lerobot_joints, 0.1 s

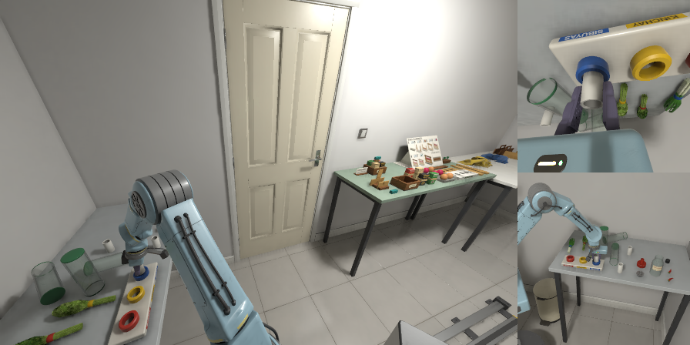R joints 11 37 9 102 0 40 -79, 601 -5 927, 14 19 -97, -83 56 0, 28. Torso joints 521. Base. Camera -11 107 1541, 49 -76 -43, -84 -54 0
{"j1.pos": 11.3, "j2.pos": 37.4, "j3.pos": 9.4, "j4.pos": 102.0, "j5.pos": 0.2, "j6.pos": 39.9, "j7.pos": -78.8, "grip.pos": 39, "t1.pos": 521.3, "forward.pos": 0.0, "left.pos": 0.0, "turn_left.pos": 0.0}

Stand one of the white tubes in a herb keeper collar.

{"j1.pos": 11.6, "j2.pos": 37.6, "j3.pos": 9.7, "j4.pos": 101.8, "j5.pos": 0.4, "j6.pos": 40.3, "j7.pos": -79.1, "grip.pos": 56, "t1.pos": 521.2, "forward.pos": 0.0, "left.pos": 0.0, "turn_left.pos": 0.0}
